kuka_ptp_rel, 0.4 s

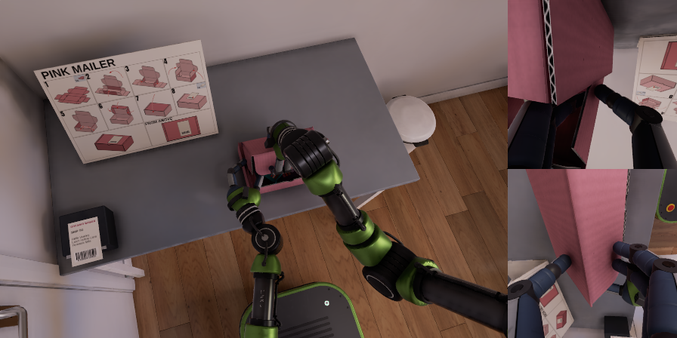R joints -30 22 104 -18 -82 -152, 586 38 926, 11 10 -99, -99 2 -11, 49, tips 0 -34 146, 12 33 147, -12 31 147. L joints -20 -10 101 -77 -41 -24, 608 99 851, 91 -35 -24, 37 92 8, 3, tips 0 11 144, 12 -11 146, -12 -8 146. Torso joints 563. Base. Camera 269 222 1770, 32 -14 -94, -27 -96 5

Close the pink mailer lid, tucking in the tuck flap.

R: PTP_REL {A1 -0.04, A2 -0.03, A3 0.08, A4 -0.04, A5 -0.04, A6 0.01}
R: GRIP(47.6)
R: SET_thumb({thumb_x 0.0, thumb_y -2.1, thumb_z 0.3})
L: PTP_REL {A1 -1.63, A2 -5.55, A3 5.77, A4 -0.25, A5 -1.63, A6 0.27}
L: GRIP(15.3)
L: SET_thumb({thumb_x 0.0, thumb_y 3.8, thumb_z 1.0})
L: SET_index({index_x 0.0, index_y -2.8, index_z 0.0})
L: SET_middle({middle_x 0.0, middle_y -5.9, middle_z 0.9})
